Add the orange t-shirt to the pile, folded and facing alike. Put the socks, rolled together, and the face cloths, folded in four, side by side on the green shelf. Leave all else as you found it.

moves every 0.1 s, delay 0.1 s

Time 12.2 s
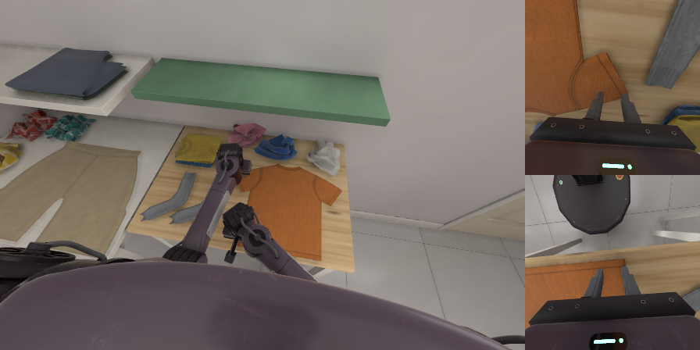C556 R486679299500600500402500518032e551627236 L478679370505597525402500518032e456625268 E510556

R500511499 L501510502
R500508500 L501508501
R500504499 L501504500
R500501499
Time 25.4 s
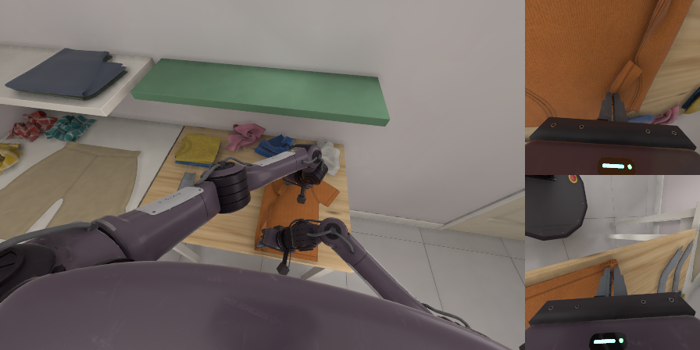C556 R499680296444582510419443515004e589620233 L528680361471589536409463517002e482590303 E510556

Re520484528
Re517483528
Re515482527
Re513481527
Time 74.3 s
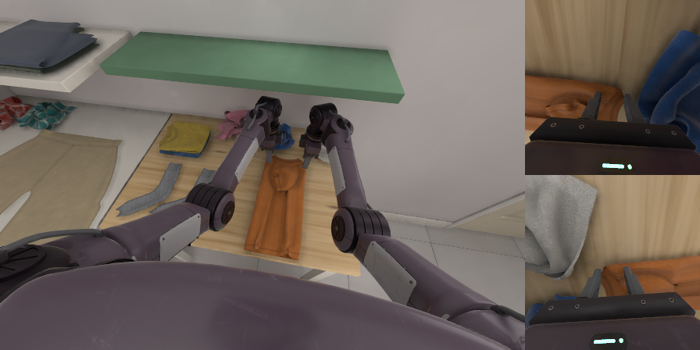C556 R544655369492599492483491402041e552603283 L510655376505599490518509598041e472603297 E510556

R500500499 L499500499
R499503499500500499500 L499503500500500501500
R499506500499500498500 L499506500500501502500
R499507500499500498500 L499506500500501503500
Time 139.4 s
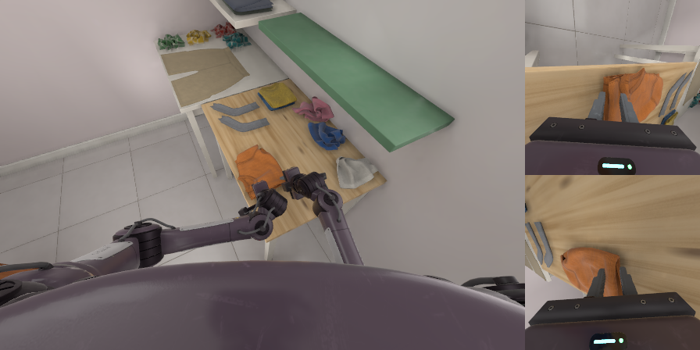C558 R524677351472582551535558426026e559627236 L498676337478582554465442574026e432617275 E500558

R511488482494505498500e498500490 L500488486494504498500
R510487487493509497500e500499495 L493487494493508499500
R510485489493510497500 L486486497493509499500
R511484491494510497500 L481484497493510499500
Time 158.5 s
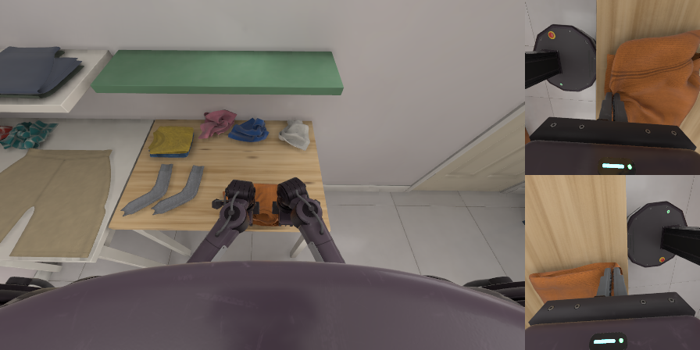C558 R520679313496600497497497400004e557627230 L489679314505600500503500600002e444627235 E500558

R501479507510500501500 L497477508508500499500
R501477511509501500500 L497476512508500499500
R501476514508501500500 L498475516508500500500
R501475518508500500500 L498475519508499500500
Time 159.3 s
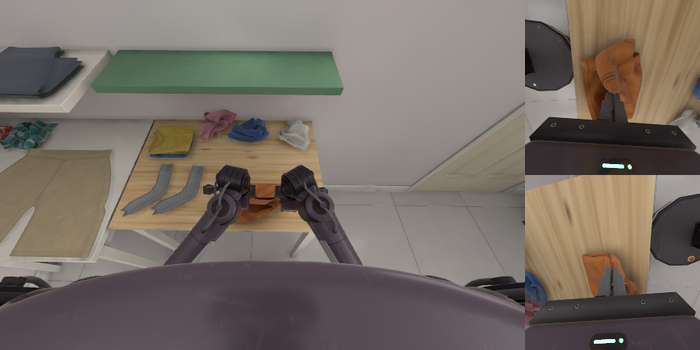C558 R521660325496597524496524403003e565627235 L487659327506597524502476597002e435626242 E500558

R501486523508500500500 L499487522508499500500
R500488522508500500500 L499490521507500499500
R500491520507501500500 L499491520506500499500
R501493517506501500500 L500493517506500500500
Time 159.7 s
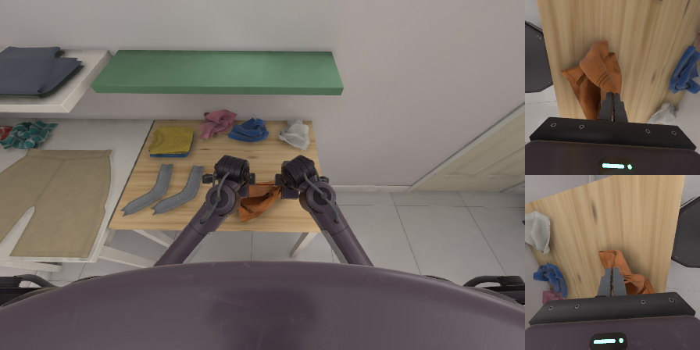C558 R521654336496594535496535406003e568626241 L487654337506594534501465594002e435626246 E500558

R501495514504500500500 L500494514505500500500
R500497508 L500497507
R499498502501500500500
hold
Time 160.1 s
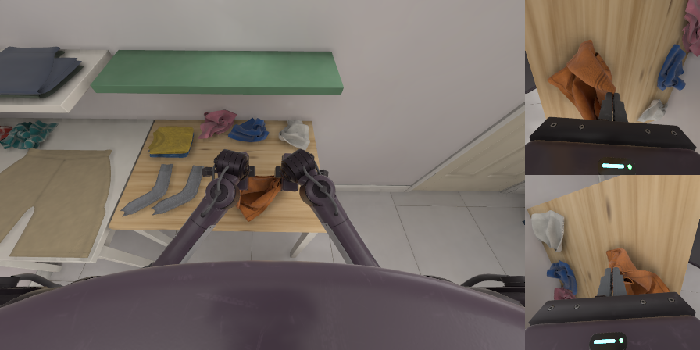C558 R522651342496591540495540408003e568626245 L487651343507591540501460592002e436626248 E500558

hold
hold
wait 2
R500499498
hold
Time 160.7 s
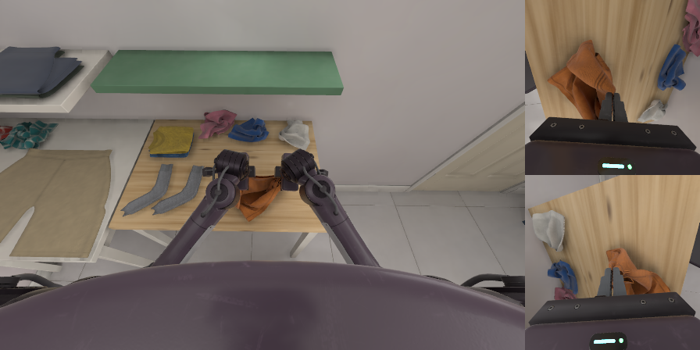C558 R521651342496591541495540409003e569626245 L487652343507591540501460592002e436626249 E500558

hold
hold
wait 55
B504500500
B514500500
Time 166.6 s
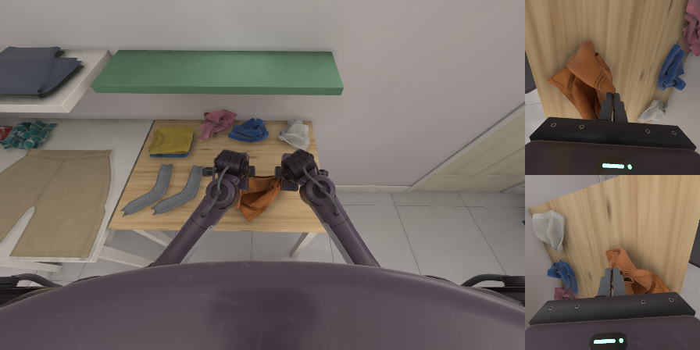C558 R522651342496591541495540409003e569626245 L487652343507591540501460592002e436626249 E500558

B527500500
B536500500
B539500500
B536500500
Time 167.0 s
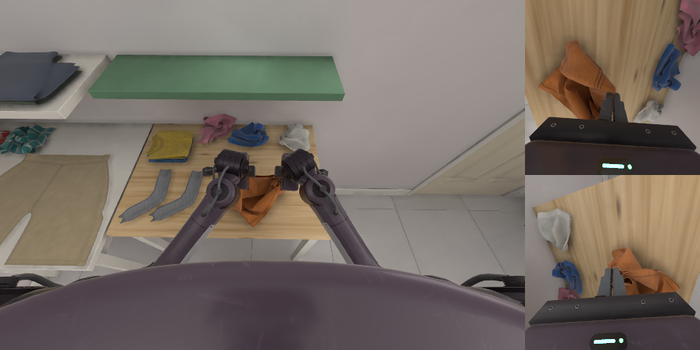C558 R521651343496591541495541409003e569626247 L487651344507591540501460591002e437626250 E500558

B527500500
B514500500
hold
hold
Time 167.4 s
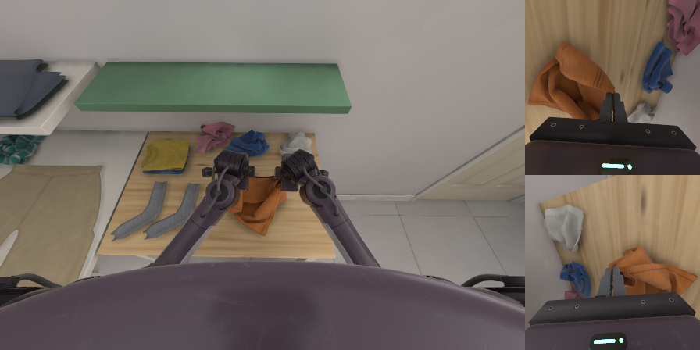C558 R522652340496592540495540408003e569626242 L487652341507592540501460592002e436626246 E500558

hold
hold
hold
hold
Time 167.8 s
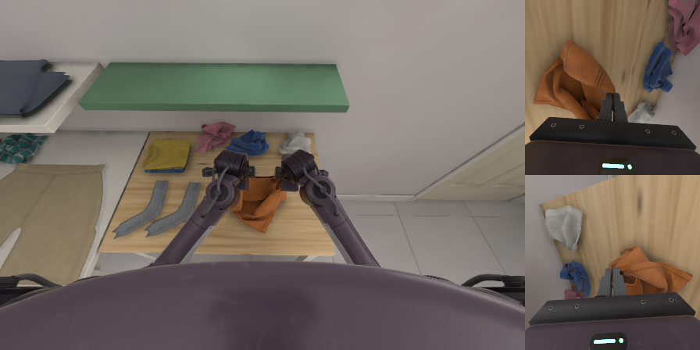C558 R522651342496591541495541409003e569626246 L487651343507591540501460591002e436626250 E500558

hold
hold
hold
hold
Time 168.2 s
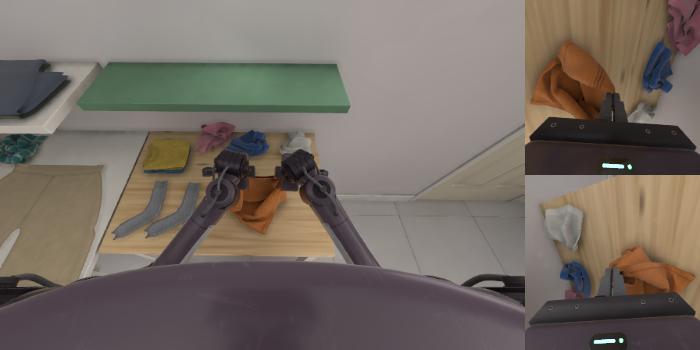C558 R522651342496591541495540409003e569626245 L487652343507591540501460592002e436626248 E500558

hold
R500499500 L500499500
Re497504502 Le501503503
Re496508502 Le500507504
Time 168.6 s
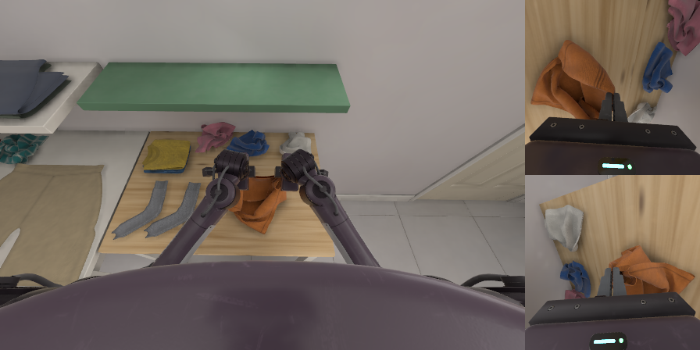C558 R522651342496591540495540409003e569626245 L487652343507591540501460592002e436626249 E500558

R500498499e495512503 L500498499e500510506
Re495514505 Le500513508
Re494517505 Le500515509
Re493518506 Le500517509
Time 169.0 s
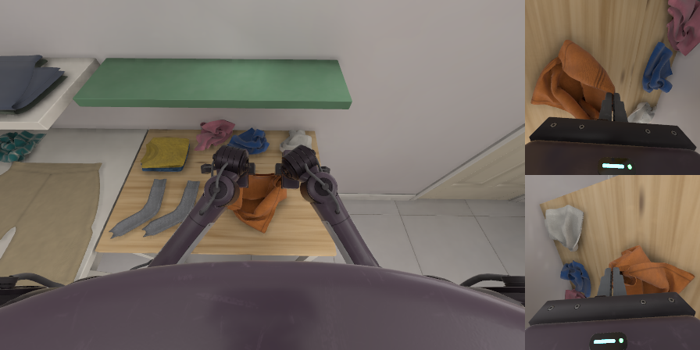C558 R522647342496591541495540409003e567626246 L487647343507591540501460592002e436626251 E500558

Re492519507 Le500517510
Re492520508 Le500518511
Re492519508 Le501518511
Re493518508 L500499499e501516511
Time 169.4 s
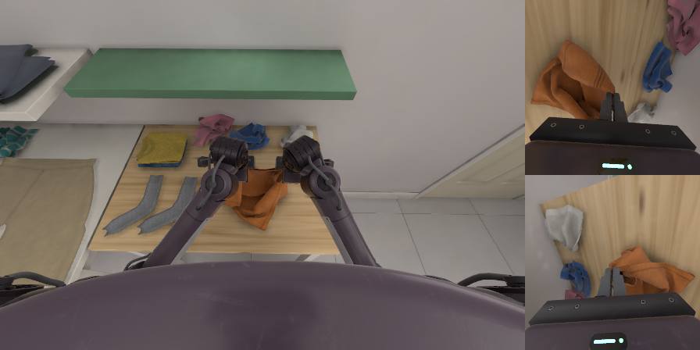C558 R522638342496591541495540409003e564626249 L487638343507591540501460592002e435625255 E500558

R500499499e494516508 Le502514509
R500500499e494513507 L500500499e502512508
Re495510506 Le502510506
hold
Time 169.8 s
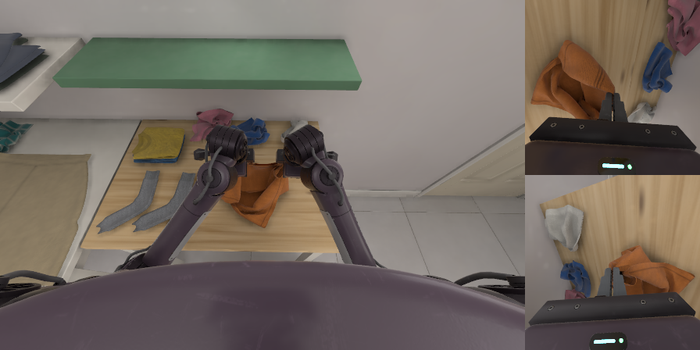C558 R521631342496591541495540409003e562626251 L487631343507591540501460592002e435624259 E500558

Re498503503 Le501503503
hold
hold
hold
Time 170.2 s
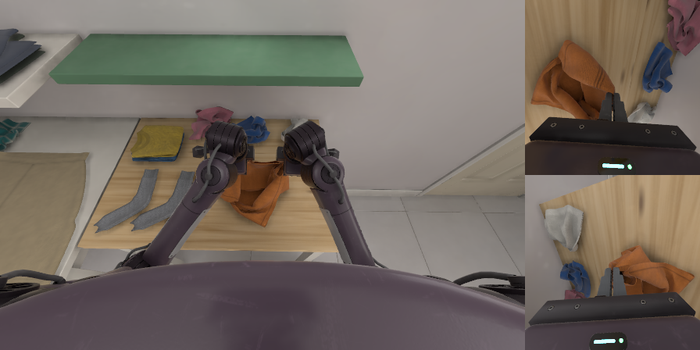C558 R522629342496591540495540409003e561626252 L487629343507591540501460592002e436624260 E500558

hold
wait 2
R500504505499500500500 L500504504499500500500
R501508511498500500500 L500508510498500500500
R501511515497500500500 L501511515497500500500
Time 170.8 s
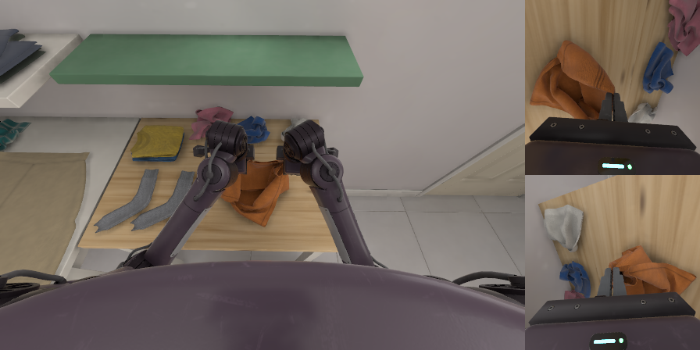C558 R522630344496592539495539408003e560626253 L487630345507592539501461592002e436624260 E500558

R502513517496499500500 L501513517496500501500
R501515518495499500500 L501514519495500501500
R501517519495500500500 L500516520495500500500
R501518521495500500500 L500518520495500500500
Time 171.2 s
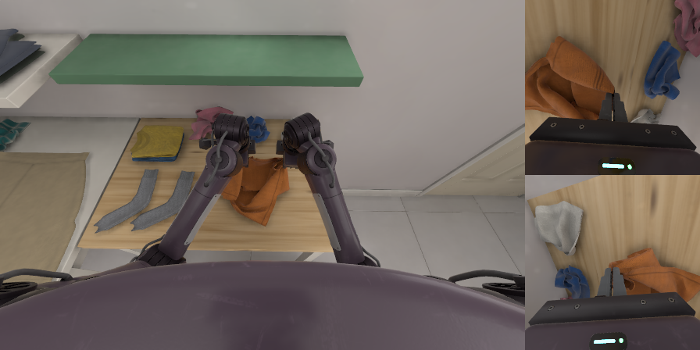C558 R522637352496594532496532405003e555625257 L487637353506595532501468595002e444623263 E500558

R502519521494500500500 L500519521494500501500
R502520521491499500500 L500520521491500501500
R501521520489499500500 L500521520489500500500
R501521519489500500500 L500520519489501500500
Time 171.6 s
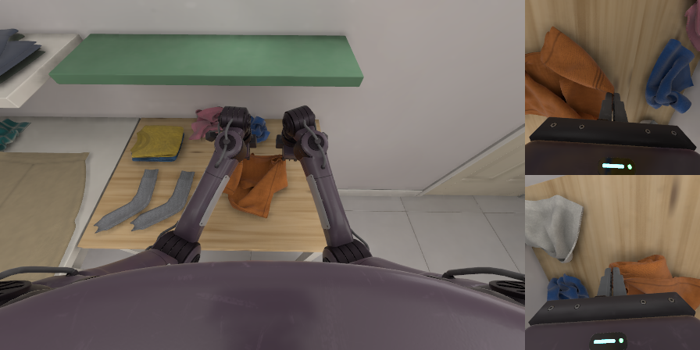C558 R523646361495598520497520402003e550622266 L487646362505598520501480598002e452620270 E500558

R501519518490500500500 L500519517490501500500
R501516515490499500500 L500516515490500500500
R500513513490499500500 L500514513490500500500
R500511511491500500500 L500511511491501501500
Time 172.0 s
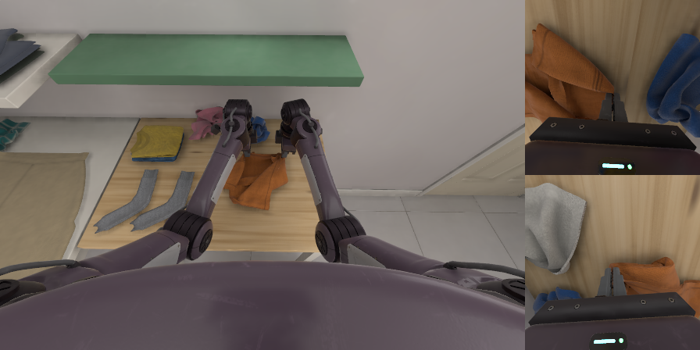C558 R523654369495600504498503400003e546615278 L487654370506600503502497600002e460613280 E500558

R500508509492500500500 L500509509493501501500
R501506507493500500500 L499507507494500500500
R500504505495500500500 L500505505495500500500
R500502502 L500502502497500500500
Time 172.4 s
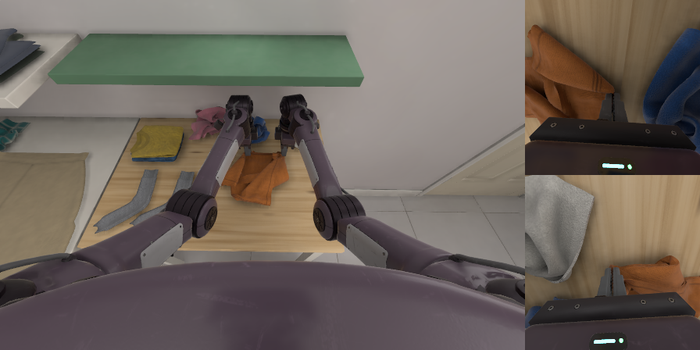C558 R523658373495599491498491400003e544607288 L487659374505600492503508600002e463604289 E500558

hold
R500499498500500500500
R500499498
hold
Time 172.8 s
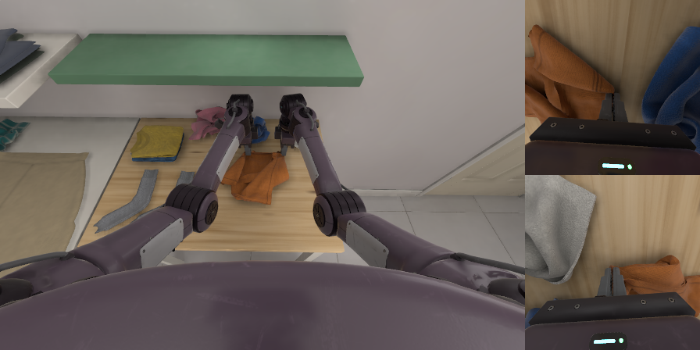C558 R523658374495599490498490401003e544605290 L488659375505599490503510599002e463602292 E500558

hold
hold
L499498498
hold
L499499499
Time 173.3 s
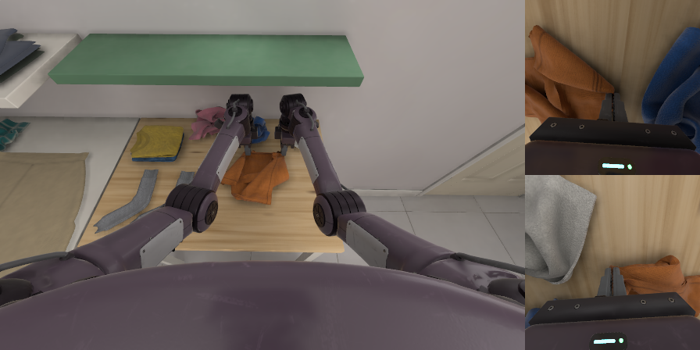C558 R523658374495599490498490401003e544605290 L487659375505599490503510599002e463602292 E500558

hold
hold
R500499499500500500513 L500499498500500500514
hold
hold
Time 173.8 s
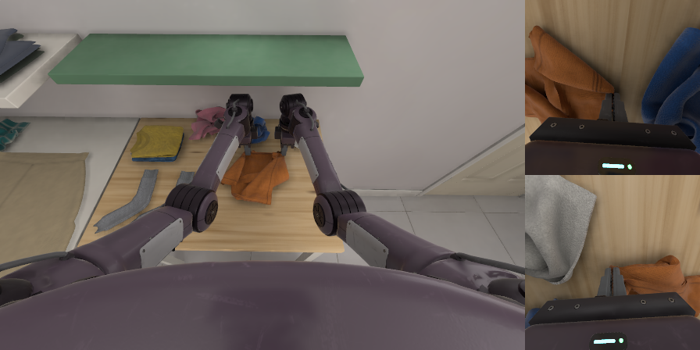C558 R523658374495599490498490401003e544605290 L487659375505599490503510599002e463602292 E500558

R500499499499499501515 L499499500499500500516
R501499500
R500498502500500500500 L500498501
R500497505502500500500 L500498504501501500500
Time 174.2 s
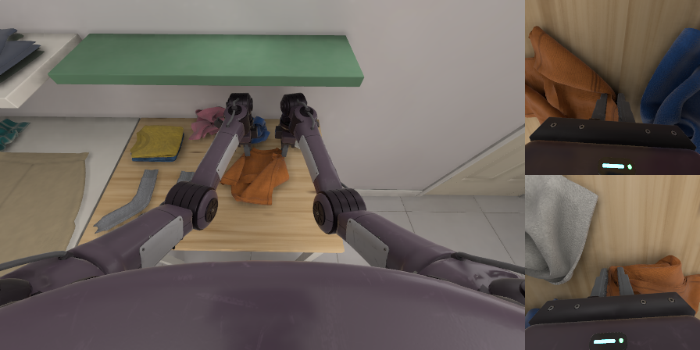C558 R523658374494599489498489401018e544604290 L487659375505599489503511599018e463601292 E500558

R500496507503500500506 L500496507503500500506
R501495507503500500500 L500496508504500500500
R501493506504501500500 L499495506505500500500
R503488501509501499500 L496489501509499500500
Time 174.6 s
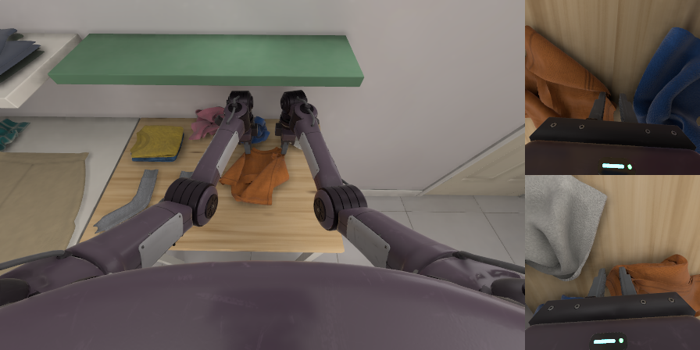C558 R523657378494600493498493400024e544603292 L487658379505600493504507600024e464599294 E500558

R506484494513501499506 L493483494513498500506
R509484488513503500500 L491482488513496499500
R510486487511507500500 L490485487511494499500
R512491486508512501500 L488490486507489499500
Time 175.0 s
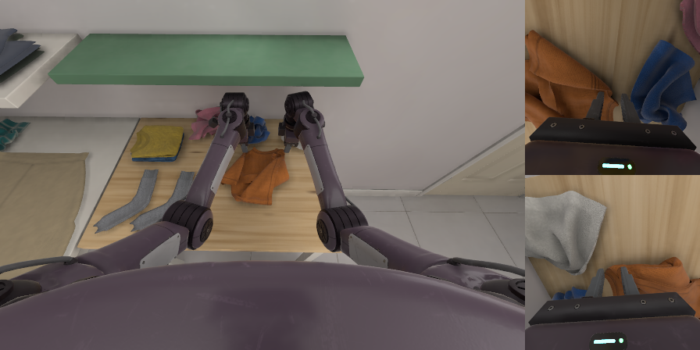C558 R526651375495599511494511401030e546611283 L484651376506599511499489599030e460609285 E500558

R514494485504515502500 L486493485504484498500
R516496482502517502500 L485495482502483498500
R517495479502517502500 L484495478502483498500
R518495476502516502500 L483495475502484498500
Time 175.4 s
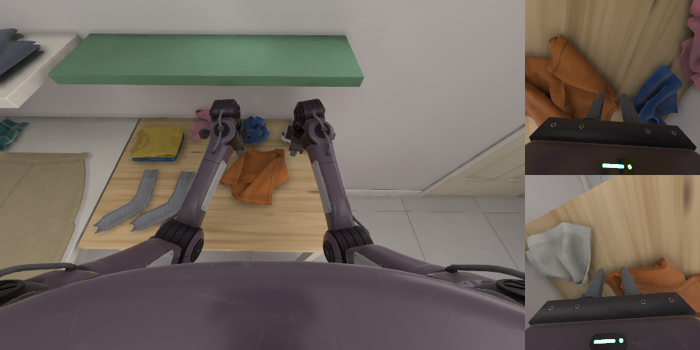C558 R533648368496598519471517406030e550618273 L478648369505598519476483596030e454617276 E500558

R519496476502515502500 L482495474502485498500
R520498476502515502500 L482497475502485498500
R520498476502514501500 L482498475501486498500e480507484
R519498477501512501500 L483498475501488498500
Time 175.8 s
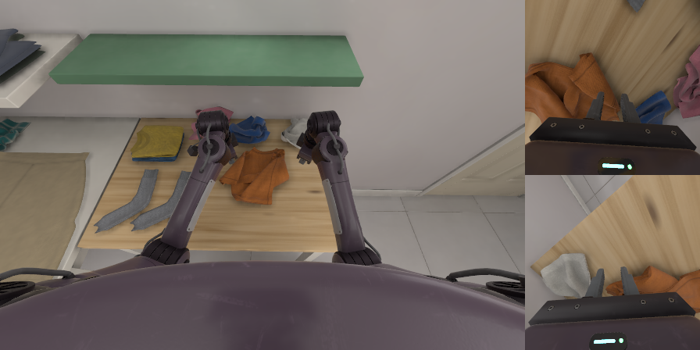C558 R541647358498597523449519416030e555623262 L470647359503597523454481586030e446622266 E500558

R518499478501511501500 L484499476501489499500
R516499480501510501500 L485499479501491499500
R514499483501508501500 L488499482501492499500
R508500490 L493499489
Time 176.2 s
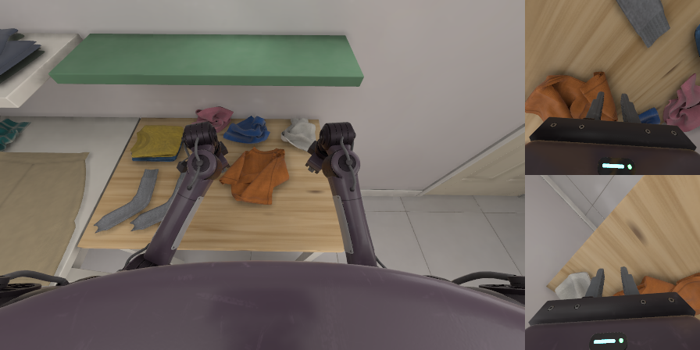C558 R549646349500597525436519426030e560626253 L464646349502597526440480578030e437624258 E500558

R502500496500501500500
hold
hold
hold
